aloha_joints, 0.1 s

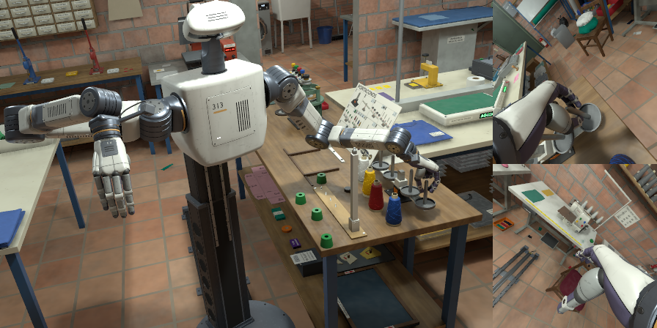R joints 65 110 -39 135 -92 79 -132, 359 -420 476, 0 -1 -100, 96 -29 0, 96, tips 15 -12 123, 21 106 124, 4 106 125, -13 107 122, -28 104 102. L joints -15 37 25 103 12 -76 52, 388 602 117, 1 0 -100, -45 -89 0, 16, tips 15 -31 124, 24 -62 125, 7 -62 125, -10 -40 66, -21 -39 60. Torso joints 830. Base. Camera 1294 -637 976, -78 45 -44, 54 84 -10
[-0.267, 0.650, 0.444, 1.790, 0.207, -1.334, 0.910, 0.16, 0.015, -0.031, 0.124, 0.024, -0.062, 0.125, 0.007, -0.062, 0.125, -0.010, -0.040, 0.066, -0.021, -0.039, 0.060, 1.141, 1.917, -0.672, 2.349, -1.597, 1.373, -2.304, 1.00, 0.015, -0.012, 0.123, 0.021, 0.106, 0.124, 0.004, 0.106, 0.125, -0.013, 0.107, 0.122, -0.028, 0.104, 0.102, 0.830, 0.000, 0.000, 0.000]

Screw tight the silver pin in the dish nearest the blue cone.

[-0.101, 0.575, 0.388, 1.738, -0.013, -1.582, 1.161, 0.16, 0.016, -0.032, 0.124, 0.024, -0.062, 0.125, 0.007, -0.062, 0.125, -0.010, -0.040, 0.066, -0.021, -0.039, 0.060, 1.142, 1.918, -0.673, 2.350, -1.596, 1.372, -2.304, 1.00, 0.015, -0.012, 0.123, 0.021, 0.106, 0.124, 0.004, 0.106, 0.125, -0.013, 0.107, 0.122, -0.028, 0.104, 0.102, 0.830, 0.000, 0.000, 0.000]
